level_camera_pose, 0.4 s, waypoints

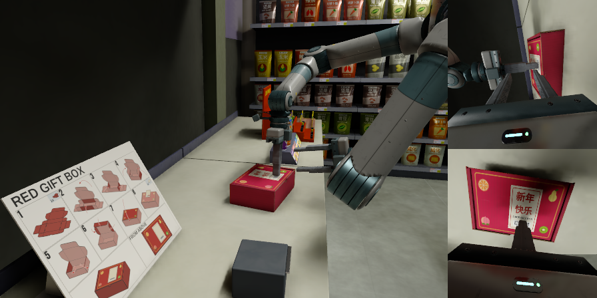R 188 410 1163, -3 100 -6, 45 7 89, 0. L 259 351 1124, -88 17 45, 16 98 -8, 60. Base. Camera 499, 0 27 96, 100 1 0
R547603541497600494545507589000 L565588531412517545516598492060 B500500500

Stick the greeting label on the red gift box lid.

R556586550497600494545507589049
